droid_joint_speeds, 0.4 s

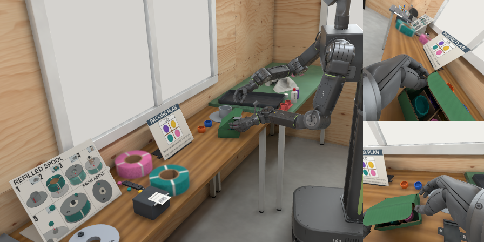R joints 33 37 -55 107 16 -55 104, 549 -77 154, 23 64 -73, 90 -42 -9, 27, tips 12 19 105, 20 59 106, 6 59 105, -8 34 55, -18 33 50. L joints 11 9 -42 83 -59 -57 169, 567 88 81, 89 -35 -30, -34 -93 11, 1, tips 13 -32 105, 20 -45 105, 5 -45 106, -9 -36 48, -19 -35 44. Torso joints 729. Base. Camera 306 1891 871, 27 -88 -38, -96 -26 -7

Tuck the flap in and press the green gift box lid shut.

[0.51, -0.25, -0.25, -0.45, 0.83, -0.16, -0.84, 0.66, 0.000, 0.000, 0.000, 0.000, 0.000, 0.000, 0.000, 0.000, 0.000, 0.000, 0.000, 0.000, 0.000, 0.000, 0.000, 0.00, 0.00, 0.00, 0.00, 0.00, 0.00, 0.00, 1.00, 0.000, 0.000, 0.000, 0.000, 0.000, 0.000, 0.000, 0.000, 0.000, 0.000, 0.000, 0.000, 0.000, 0.000, 0.000, 0.000, 0.000, 0.000, 0.000]
